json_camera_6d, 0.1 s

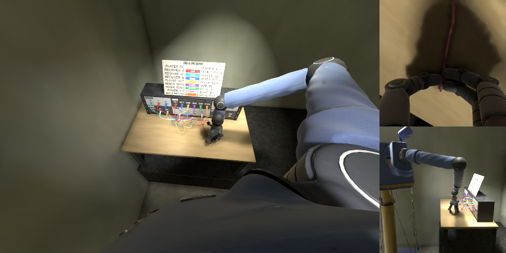R 184 111 986, 3 64 77, 83 -45 35, 2, tips 0 -14 157, 15 11 158, -15 11 159. Head -19 53. Camera 854, 1 -60 -80
{"arm": {"position": [0.184, 0.111, 0.986], "rotation": [-0.564, -0.623, 0.542, 0.825, -0.447, 0.346], "gripper": 0.002, "thumb": [0.000, -0.014, 0.157], "index": [0.015, 0.011, 0.158], "middle": [-0.015, 0.011, 0.159]}, "head": [-0.330, 0.925]}

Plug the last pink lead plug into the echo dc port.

{"arm": {"position": [0.184, 0.112, 0.986], "rotation": [-0.564, -0.622, 0.543, 0.825, -0.447, 0.346], "gripper": 0.000, "thumb": [0.000, 0.004, 0.145], "index": [0.015, -0.002, 0.150], "middle": [-0.015, -0.006, 0.150]}, "head": [-0.328, 0.923]}
